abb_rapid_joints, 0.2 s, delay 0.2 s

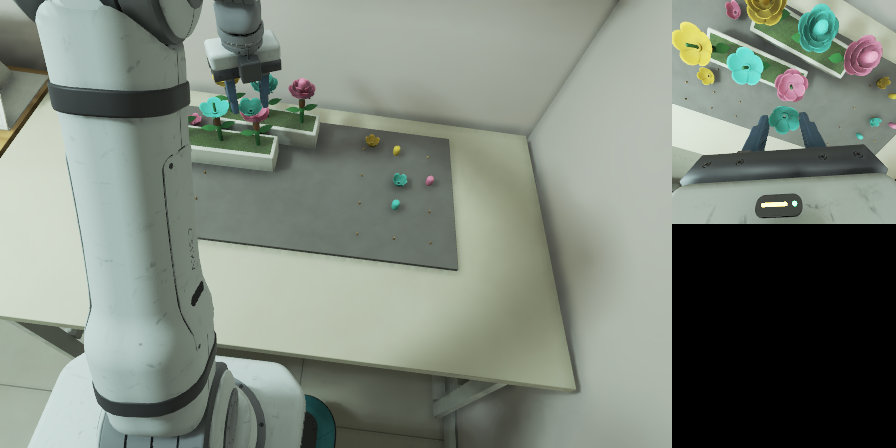R joints -4 25 99 0 56 -23, 589 37 210, 0 0 -100, 46 -89 0, 43. Torso joints 495. Base. Camera 13 -130 738, 54 -2 -84, 9 -99 8
MoveAbsJ [-4.1,25.2,99.3,-0.2,55.8,-23.4], vmax, fine, tool0;
g_MoveTo 43.3;
Set_torso [495.3];
Set_base [0.0,0.0,0.0];

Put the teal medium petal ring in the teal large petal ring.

MoveAbsJ [-11.3,30.5,89.7,-0.1,59.8,-23.7], vmax, fine, tool0;
g_MoveTo 41.3;
Set_base [0.1,0.0,0.0];
